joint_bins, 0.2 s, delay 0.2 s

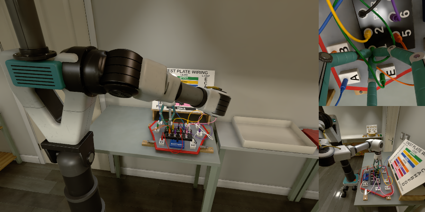R joints 49 53 -66 106 64 -87 -88, 532 -292 929, 1 0 -100, -73 68 0, 3, tips 0 -6 200, 7 4 199, -7 5 200. Torso joints 520. Base. Camera -415 -365 1549, 88 12 -46, 14 -99 2

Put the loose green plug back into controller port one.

128 128 128 128 128 128 128 18 128 118 128 136 133 129 120 132 128 128 128 128 128
